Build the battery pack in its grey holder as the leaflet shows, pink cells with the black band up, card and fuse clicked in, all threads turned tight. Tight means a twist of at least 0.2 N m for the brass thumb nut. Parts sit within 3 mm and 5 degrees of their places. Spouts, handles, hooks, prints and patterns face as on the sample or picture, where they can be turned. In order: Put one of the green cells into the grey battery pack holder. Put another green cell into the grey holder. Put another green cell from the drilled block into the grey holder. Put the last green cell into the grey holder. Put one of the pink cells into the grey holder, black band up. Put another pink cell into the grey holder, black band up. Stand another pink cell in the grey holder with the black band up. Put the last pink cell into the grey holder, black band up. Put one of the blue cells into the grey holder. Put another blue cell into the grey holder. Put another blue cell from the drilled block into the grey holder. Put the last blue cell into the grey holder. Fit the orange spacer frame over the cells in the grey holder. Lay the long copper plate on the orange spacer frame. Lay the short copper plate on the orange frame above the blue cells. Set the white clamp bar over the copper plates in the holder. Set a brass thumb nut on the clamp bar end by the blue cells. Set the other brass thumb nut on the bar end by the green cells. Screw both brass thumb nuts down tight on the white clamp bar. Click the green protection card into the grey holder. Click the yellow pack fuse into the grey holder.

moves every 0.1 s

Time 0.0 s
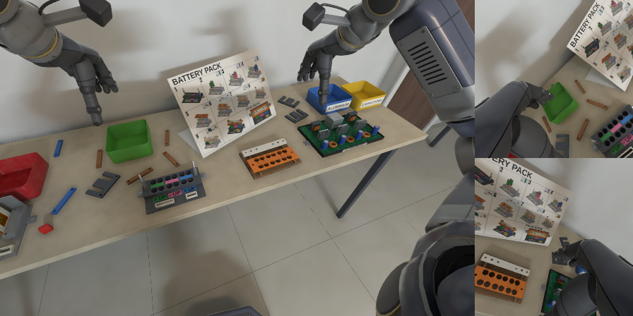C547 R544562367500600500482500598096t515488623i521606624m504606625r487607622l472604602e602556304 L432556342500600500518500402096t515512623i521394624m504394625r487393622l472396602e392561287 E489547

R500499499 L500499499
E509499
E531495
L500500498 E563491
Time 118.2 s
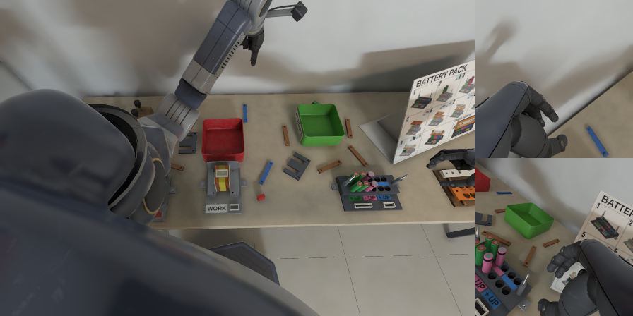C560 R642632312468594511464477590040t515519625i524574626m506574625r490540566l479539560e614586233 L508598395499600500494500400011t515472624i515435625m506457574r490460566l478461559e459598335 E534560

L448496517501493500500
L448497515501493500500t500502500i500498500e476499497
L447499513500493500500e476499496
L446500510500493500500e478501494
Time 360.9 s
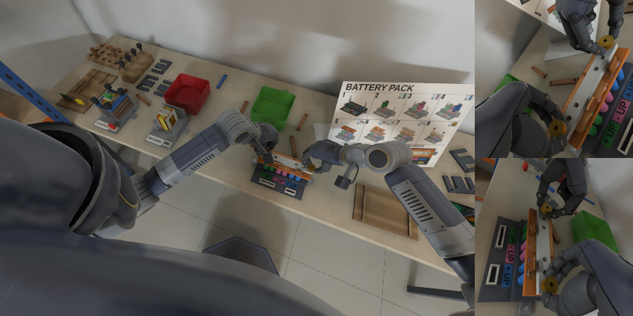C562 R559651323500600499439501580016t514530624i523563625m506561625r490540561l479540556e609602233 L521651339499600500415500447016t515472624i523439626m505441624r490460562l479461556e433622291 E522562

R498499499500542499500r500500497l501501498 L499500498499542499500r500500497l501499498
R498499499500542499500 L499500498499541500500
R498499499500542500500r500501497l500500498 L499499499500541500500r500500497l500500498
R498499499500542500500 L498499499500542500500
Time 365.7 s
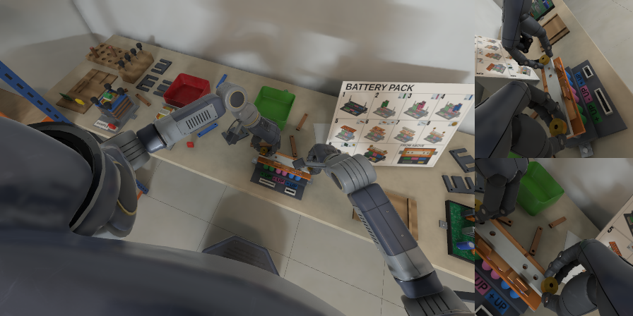C562 R559651323499600500523500597016t514530624i523562626m506561625r490541557l478541552e589619229 L521651339500600500405500532016t515470624i525439625m506440625r491460558l479460553e431607314 E522562

R499500499499542499500t505525491i498486495r500501499l500501499 L499500498500542499500t501478493
R499500499500538499500t503512497i499493498m500495498e479506528 L499499499500538499500t501489497i498507498m500506498r500500501
R499499499500532499500t501500500i500501500m500501500r500500501l500500501 L499499499500532500500t500500499i500500499m500499500r500501501l500501501
R499499499499513499500t500498500i500502500m500502500r500499501l500499501 L499500499500513500500t500501500i500498500m500498500
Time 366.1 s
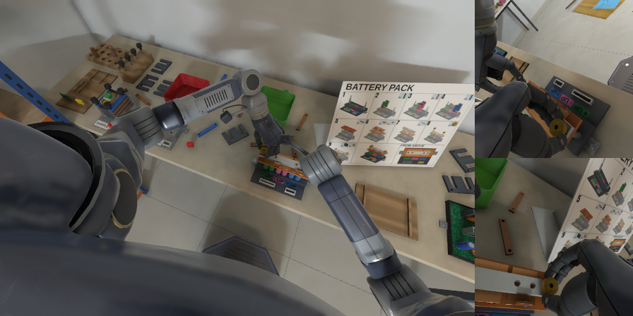C562 R559651323500600500572500570018t513529625i524562626m506562625r490542556l478542551e579623239 L521651339500600500437500578017t516471624i525438626m506440625r491460558l479459552e441599325 E522562

R499500499499488500500t501498500i500503500m500503500 L499500499500488500500t500502500i501497500m500497500
R499500498499469500500t501498500i500504500m500504500e513498478 L499499499500469500500t500503500i500497500m500496500e476513483
R499500498499458500500t502496500i500507500m500506500r500500502l501500501 L499500498500458500500t500505500i500495500m500493500r500500502l500500502
R500500498500454500500t501497500i500505500m500505500e534484479 L499500498500454500500t500503501i499496500
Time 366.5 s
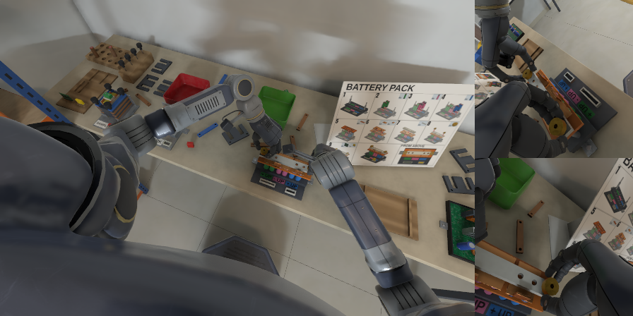C562 R559651323500600499541501591026t514526625i524567626m506566625r490541557l478541552e584622232 L521651339500600500413500549025t516474624i525434626m506435625r491460558l478460553e433604318 E522562

R500500498500453500500r500500505l501498506 L500499499500453500500r499499505
R501501498500453500500r500499504 L501499499500453500500i499499500r500500504l500500502
R501501499500453501500l500500503 L501499499500453500500r500501503
R501500499499453501500t501501500r500500502l500500502 L501499499500453501500r500500502l500500502
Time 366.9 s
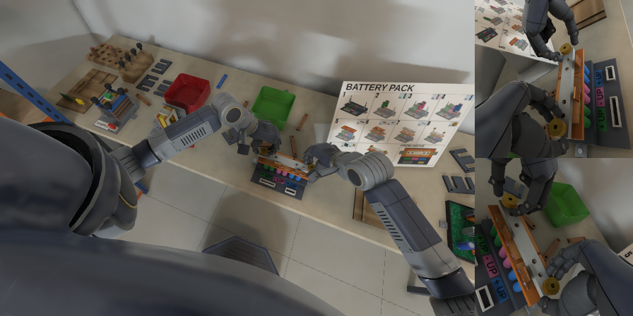C562 R559651322501600499471501596031t514524625i524570626m506569625r490540562l478539557e603609229 L521651339500600500402500480030t515476625i524431626m506431625r490460563l478460556e427615302 E522562

R500499499499453501500r500500502l500500502 L500500499500453501500r500500502
R500499500500453501500 L499500499500453500500l500500502
R500498501500452501500r500500502 L499500500500452500500r500500502
R499498501500452501500r500500502 L499501499500452501500l501501502e530510491
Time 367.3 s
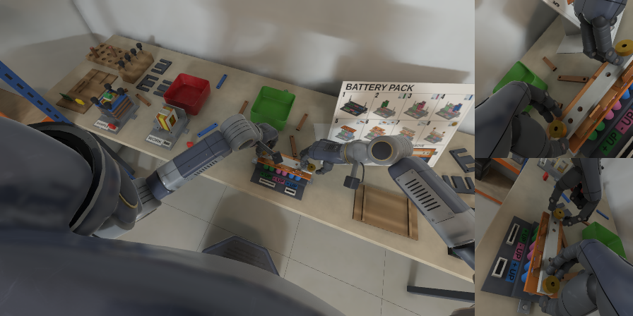C562 R559651322501600499415501553030t515525625i524570626m506569625r490540564l478539559e612596241 L522651339501600499440500420030t515476625i524431626m506431625r490460565l478460558e438625286 E522562

R498499501500453501500t500502500i500497500m500499500 L498501499500453502500t500497500i500502500m501501500l501501502
R498499500500457501500t500506500i500493500m500495500 L498501500500457501500t500493500i500506500m501505500
R498499500500463501500 L499501499500463501500i500506500
R499499499500475501500t500505500i500493499m500495500 L499500498500475501500t499494500i500507500m500505500
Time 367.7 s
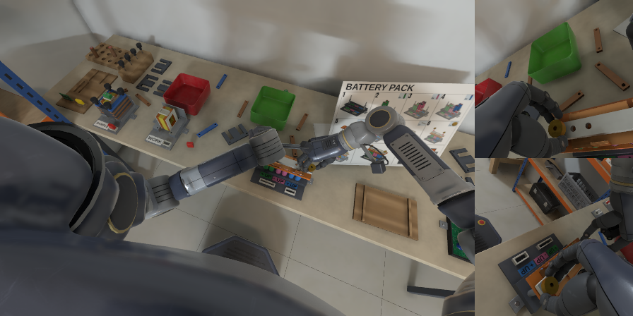C562 R559651322500600499400500491022t515528625i524564626m506566625r490540566l478539559e609591257 L521651338501600500500500400022t515472625i524435626m507434625r490460566l479461560e449625291 E522562

Rt500500499i500497499m500495500 Lt500499499i500507500m500505500
R499499499501505499500m500495500 L499499499500505501500t501500499i500502500m500506500e496498502
R499499499501518499500m500495500e507503484 L499500499500519500500t502489497i499504498m499503498r500500499l500500499
R500500499500530499500t500509498i499496499m500499499 L499500499500530500500t502478494i498508497m499506497r500500497l500500498
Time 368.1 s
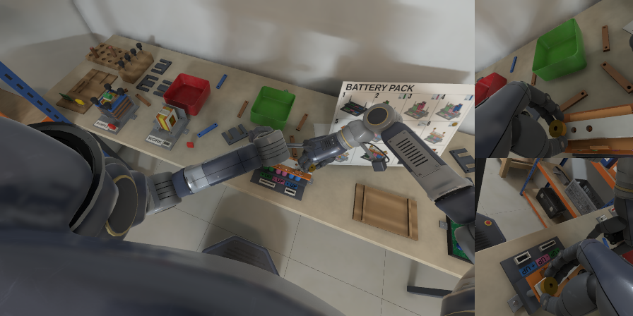C562 R559651322500600500401500490020t515527624i524563626m506562626r490540566l478539559e609592256 L521651339500600500501500400020t515473625i525438626m507438626r490460566l479461560e448625291 E522562

R500500498500538500500t501519496i498492498m500495497r500500497l501500498 L499500498500537500500t502472491i498511496m499507496l501500497e479504482
R500499498500541500500t503526492i498488496m500491495 L500500499500540500500t501477493i498510497r500500497
R499499499500541500500t504521494i498489497m500491496l501501497e504508468 L500499500500541500500t501477492i498512496m500509496r500500497l501499497
R499500499500541500500t506522493i498487496m499489495r500500497l501500497 L500499500500542499500t501475490i497513495m500510495r500500497e474489514
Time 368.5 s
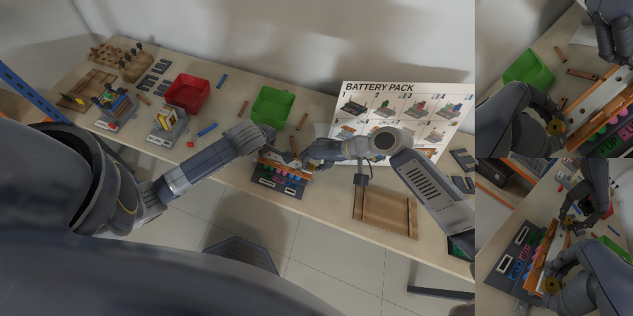C562 R559651323500600499415501552017t513531624i524562626m506562625r490540563l479539557e612596241 L521651339499600499441499419016t515469625i524439626m506438625r491460563l479461556e439625286 E522562

R499500499500541500500t506524491i498486495m499488494 L499500500500542499500t502473490m500511495r500500497l500500498
R498500499500541499500r500500497l500500498 L499499500501542499500r500500497l500500498
R498500499500541499500m500489495r500500497l500500498 L500499500500542500500m500510496l500500498
R498499499500542500500t506524491l500500498 L500500500500542500500
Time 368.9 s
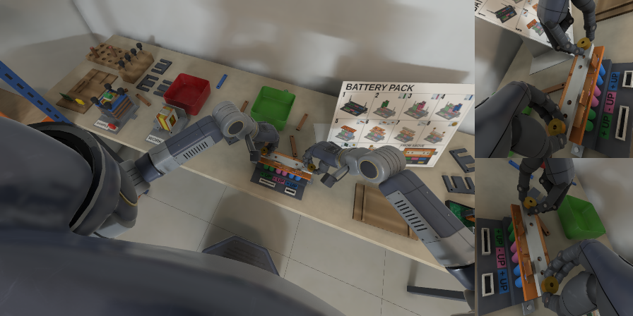C562 R559651323500600499461501592016t513531624i524562625m506562625r491540560l479540554e608603232 L521651338500600500405500470016t515469625i524439625m506438625r491460559l479460554e428617299 E522562

R499499499500542500500r500501497l500501498 L500500500500542500500t501473490r499499498l500499498
R498499499500542499500 L500499500500541499500
R498499500500542499500 L500499500500541499500
R498499500500542499500t506525491r499501499l500501499 L500499500500542500500r500499499l500499499
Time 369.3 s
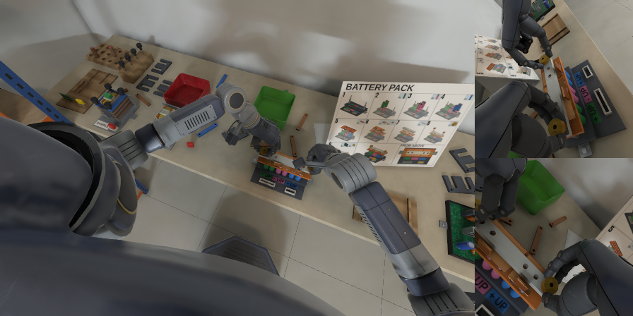C562 R559651323499600499524501597016t514530624i525562625m506561625r491541557l479541552e592618231 L521651339500600500405500531016t515469625i524439625m506438625r490460557l479459552e430607314 E522562

R499499499500541499500t506524491i497488495 L501499500500542500500t500475491
R499499499500538499500t503512497i499494498m500495498e476508526 L501499500499539500500t500488496i499506498m500505498e529479528
R499499499500532499500t500499500i501500500m500501500r501499500l500499501 L501499500499533500500t500501500i499500500m500499500r500501500l500501500
R499499500500521499500t500498500i501501500m500502500 L501499500500522500500t500502500i500499500m500498500
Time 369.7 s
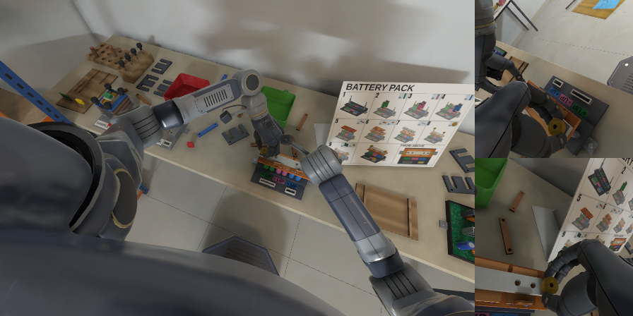C562 R559651323499600500572501570018t513529624i525562625m506562625r490541557l478541552e581622240 L521651339500600500437501578018t516470625i524437626m505437625r490459557l478459551e441598325 E522562

R499499499499510499500t500498500i500503500m500503500 L501499499t499503500i500498500m500497500
Rt501497500i499504500m500503500 Lt499503500i500497500m500496500
R499500499t502496500i499506500m500505500r500499502l500500502 Lt499506500i500494500m500494500r500500503l501500502
Rr499501505l501498503 Lt500504500i499494499m500497500l501501505
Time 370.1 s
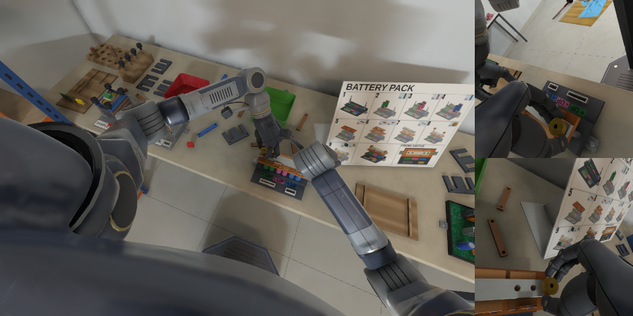C562 R559651323500600499578501563026t513525624i524566625m506566625r491540557l478540553e579622242 L522651339501600500443501582026t515474625i524433626m505433625r490460557l478460552e443598326 E522562

R500500499500495500500t501499500r499500505l501498503 L500499499500497500500i500497500m501498500r500500506
R500500498500484500500t501500500r499500504l501498503 L500499499500485500500r500499504
R500500498500471500500r500499503l500500502e512499477 L499500498500471501500i500501500r500500503l500500502e478512485
R500499498500461500500r500500502l500500502e522493473 L499499498500461501500r500500502l500500502
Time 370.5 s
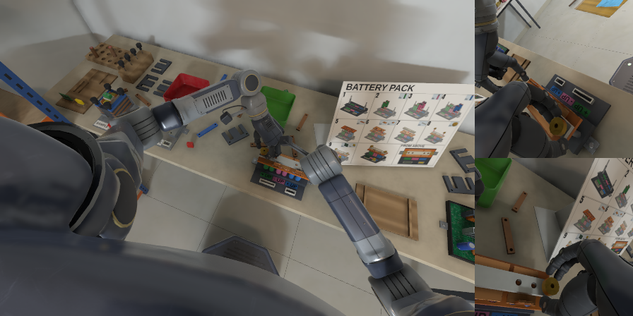C562 R559651322500600499561501580030t515524624i524569625m506569625r490540563l479538557e582622236 L521651338500600500426500567031t515476625i524430626m506431625r490460563l479461557e437601322 E522562

R500499499500455500500r500500502 L500499498500456500500r500500502
R500499499500453501500r500500502l500500501e540478483 L500499498500453500500t500499500r500500502l500500502
R500500499500453501500r500500502l500501501 L500500499500453500500r500500502
R500500499500453501500 L501500499500453500500
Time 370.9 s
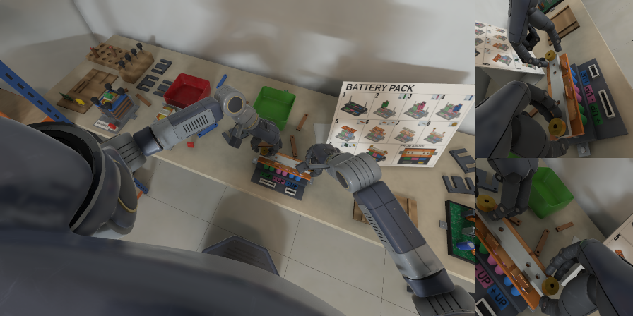C562 R559651323501600499495501600030t515524624i524569625m506569625r490540565l479538558e598614229 L521652339500600500400500504030t515476625i524431625m506431625r490460565l478461559e427610309 E522562

R500500499500453501500l500501501 L501499499500453500500
R500499499500454501500 L500499499500454500500
R500498500500455501500 L499500500500455500500
R500498501500455501500 L499500500500455501500
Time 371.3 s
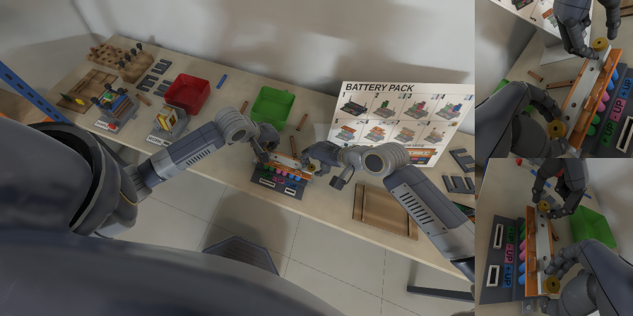C562 R559651322501600499432502573030t515524624i524569625m506569625r490540566l478539559e612597236 L522651339501600499421501439030t515475625i524431625m506431625r490460566l478461559e432621292 E522562

R499498501500455502500 L499500499500455501500
R499498500500454502500 L498501499500454501500e529508496
R498499500501454501500t500505500i500496500m500496500 L498502499500454502500t500495500i500504500m500504500
R498499500501459500500i500495500m500495500 L498501499500459501500t500494500m500505500
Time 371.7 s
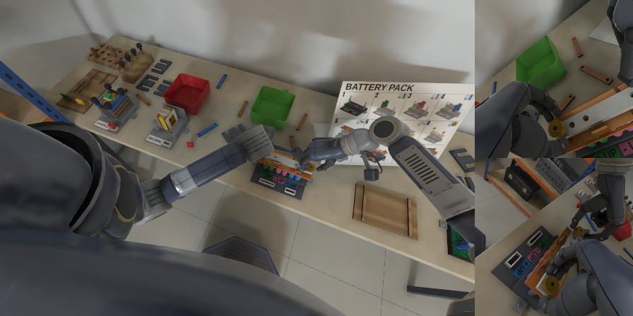C562 R559651323500600499401500514029t515525624i524568625m506568625r490540566l478539559e611592251 L521651339501600499478500402028t515475625i524432625m506431625r490460566l478461559e444625289 E522562

R498499500500467500500t500505500 L499500499500467501500i500504500
R499498499500481500500t500505500i500495500m500495500 L499499499500481501500t500499500i500505500m500505500
R499499499500496500500t499500500i500495500m500495500e499496506 L499499499500496500500m500505500
R499500499500511500500i500497500m500495500e505500491 L499500499500511500500i500505500m499500500e491500498
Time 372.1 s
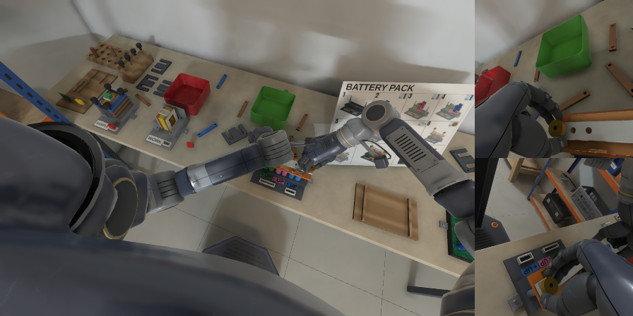C562 R559651322500600499401500483020t515528625i524563626m506563626r490540566l478539559e608589259 L521651338501600500508500400021t514473625i524437625m507437626r490460566l478461559e450624292 E522562

R500500499500523500500t500507498i499498499m500498499 L499501499500523501500t501496499i500501500m500501500
R500500499500533499500t502518495i498494498m500495497r500500498l501500498 L499500498500533501500t501486497i499504499m500504498r500499499l500500499
R500500499500539499500t504527491i498490496m499491495r500500497e509510464 L499500498500539500500t501477493i498508497m500510496r500500497l501500497e478503482
R499499499501541500500t504519494i499492497m499492496l501500497 L500500499500541499500t501477492i498511496m499511495
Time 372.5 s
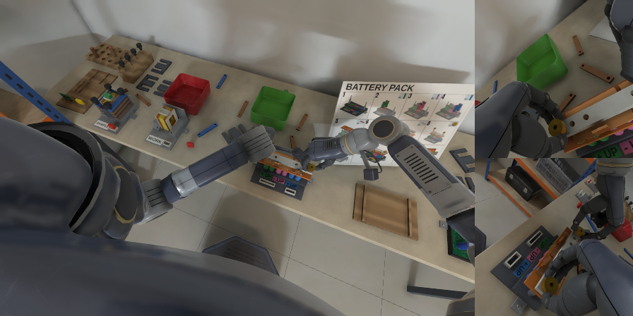C562 R559651323500600499404501529017t514530624i524563625m506562625r490540565l479539558e612593247 L521651338500600499463499407018t516470625i523438626m506437625r490460565l479461558e442626287 E522562

R499499499500542500500t504520494i498490497m499491496r500500497 L500499500500542499500t500482494i499509497m500509496r500500497e475493506
R499500499500542500500t505522492i498489496m500490495r500500497l501500498 L499499500501542500500i499508497r500500497l501500498
R499500499500541500500t505524491i498487496m500489495r500500497l500500498 L499499500501541500500t500480493i499509497m500510496l500500498
R498499499500541500500r500500497l500500498 L499499500500541500500t500477492i498510497m499511496r500500497l500500498
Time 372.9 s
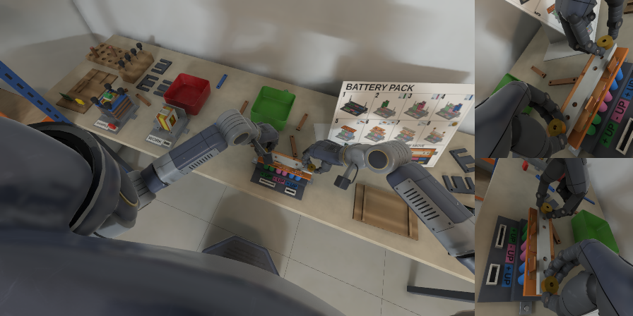C562 R559651323500600499440501580016t514531624i524563625m506562625r490540561l479539555e613597235 L521651338500600500415500447017t516470624i524439625m506437625r490460561l479461555e431621293 E522562

R498499499500541499500t504524491r500500497l500500498 L499500500500542500500t500475491i498511496m499512495r500500497l500500498
R498499499500542499500l500501498 L499500500500542500500l500499498
R498499499500542500500 L499499500500542500500r500499498l500499498
R499499500500542500500t505524491r500501498l500501498 L500499500500542500500r499499498
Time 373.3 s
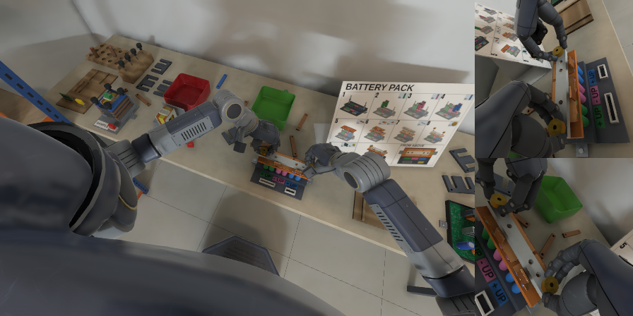C562 R559651323499600500498500600016t514531624i524562625m506562625r491540558l479540553e600611230 L521651338500600500400500507016t515469624i523439625m505438625r491460558l479460553e427610309 E522562

R499499500500542499500 L500499500499542500500
R499499499500542499500e463521519 L500499500499542500500r499499499l500499499e524477532
R499499499499541499500t504519494i498491497m500492497l500501499 L500499500500541500500t500481493i499508497m500509496r500499499
R499499499499536499500t502507498i499497499m500497499l500500501 L501499500500536499500t500494498i500503499m500503499r501500500
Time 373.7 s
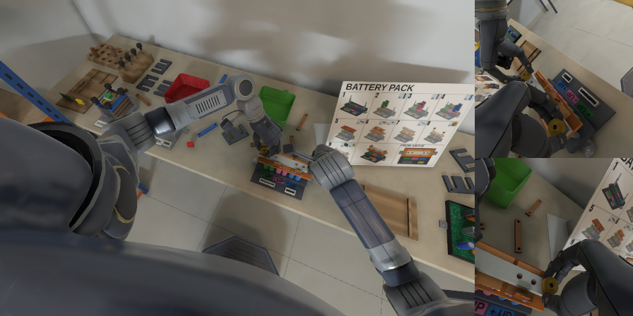C562 R559651323499600500557501582017t513530624i524562625m506561625r491540557l478541551e584621236 L521651339500600500423500564016t515469624i524439625m505438625r490459557l478459552e436601322 E522562

R499499499500527499500t500499500i500501500m500501500r500500501l500500501 L501499500500527499500t500501500i500499500m500499500r500501501l500501501
R499499499500503499500t500498500i500502500m500502500e500499507 L500499499500504500500t500502500i499498500m500498500
R499500499499479499500t501497500i500503500m500503500e512497488 L500499499500480501500t499503500i499497500m500497500e484507491
R500500498499464500500t501497500i500505500m500504500e521493477 L500499499501464501500t499504500i499497500m500496500
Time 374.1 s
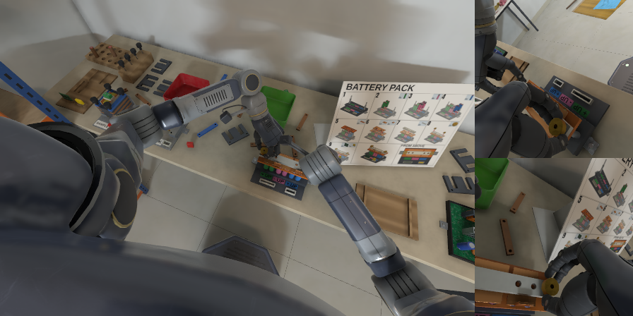C562 R559651323500600500563500578022t513527624i524564625m506564625r491540558l478541552e583622237 L521651338500600499428501570022t516472624i524435625m505435625r490460558l478460552e438599323 E522562

R500500498499456500500t502496500i500505500m500505500r500500503l500500502 L500500499501456501500t499504500i500495500m500496500r500500502l501500502
R500500498500453500500t501498500i500504500m500504500r500500504l500500503e539477482 L500500498500453500500r500499505
R500500498500452501500t501499500l500500503 L500499498500453500500m501498500l501501505
R500501498499452501500l501498505 L500499499500453500500r500501504
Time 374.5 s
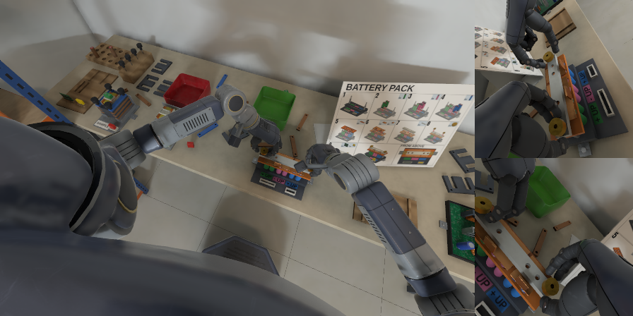C562 R559651323500600499499501600030t514524624i524569625m506569625r491540561l478541555e599613230 L521652339500600500400500508030t515476624i524431625m506431625r490459562l479460555e427609310 E522562

R500501499499453500500t501500500r499500502l501498503 L500500499500453500500r500501503l500501504
R500500499500455501500l501499503 L500500499500454500500r500500502l500500502
R501499500500456501500r500500502l500500502 L500499499500456500500r500500502l500500502
R501498500500456501500r500500502 L499499500500456500500
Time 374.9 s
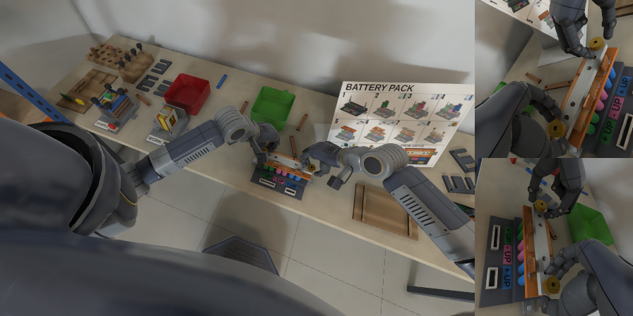C562 R559652322501600499435501576030t515524624i524569625m506569625r490540563l479539559e613595236 L522651338501600500418500443031t515476624i524430625m506431625r490460565l478461559e430620294 E522562

R499498500500456501500r500500502 L499500500500456501500r500500501
R499499500500454501500r500500502 L498501499500455501500e530511491
R499499500500453501500t500502500i500499500m500498500 L498502499500453501500t500498500i500502500m500502500
R498498500501458501500t500505500i500495500m500495500 L498502499500457501500t500495500i500505500m500505500
